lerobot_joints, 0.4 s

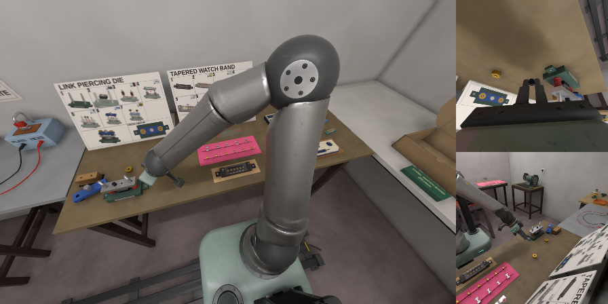R joints 19 22 75 133 -84 24 70, 367 347 69, 42 41 -81, -79 61 -10, 12. Torso joints 381. Base. Camera 6 133 585, 60 -14 -79, -23 -97 0
{"j1.pos": 18.5, "j2.pos": 22.4, "j3.pos": 75.0, "j4.pos": 132.6, "j5.pos": -84.4, "j6.pos": 23.7, "j7.pos": 69.6, "grip.pos": 11, "t1.pos": 380.5, "forward.pos": 0.0, "left.pos": 0.0, "turn_left.pos": 0.0}

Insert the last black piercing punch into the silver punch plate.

{"j1.pos": 17.7, "j2.pos": 21.0, "j3.pos": 78.4, "j4.pos": 130.5, "j5.pos": -85.2, "j6.pos": 28.7, "j7.pos": 41.6, "grip.pos": 0, "t1.pos": 380.5, "forward.pos": 0.0, "left.pos": 0.1, "turn_left.pos": 0.0}
